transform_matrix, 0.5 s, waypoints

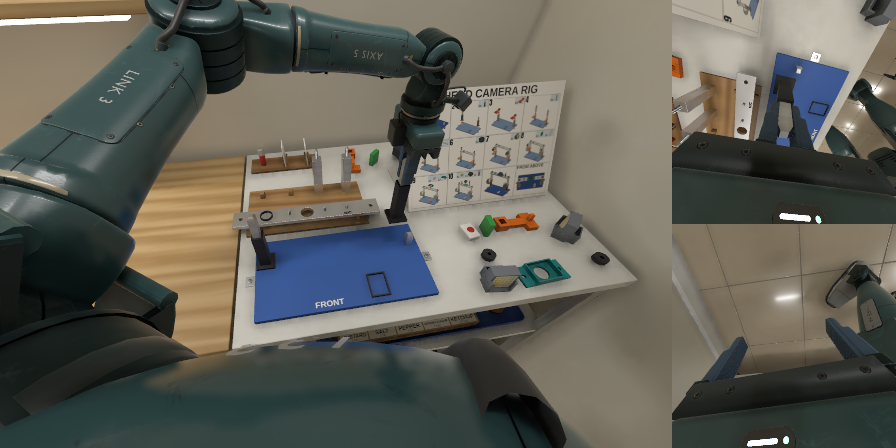R 137 -355 429, 0 -1 -100, -66 75 -1, 110. L 551 99 983, -1 0 -100, -81 -58 1, 15. Base. Head 26 49. Camera 100 34 1327, 59 29 -75, 44 -90 0
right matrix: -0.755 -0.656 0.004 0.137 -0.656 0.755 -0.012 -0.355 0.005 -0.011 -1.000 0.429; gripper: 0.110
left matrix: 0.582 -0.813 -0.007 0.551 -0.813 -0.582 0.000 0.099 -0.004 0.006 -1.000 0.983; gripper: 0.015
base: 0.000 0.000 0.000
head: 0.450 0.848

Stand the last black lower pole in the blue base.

right matrix: -0.756 -0.655 0.004 0.138 -0.655 0.756 -0.011 -0.355 0.004 -0.011 -1.000 0.430
left matrix: 0.582 -0.813 -0.005 0.547 -0.813 -0.582 -0.002 0.058 -0.001 0.005 -1.000 0.964; gripper: 0.000
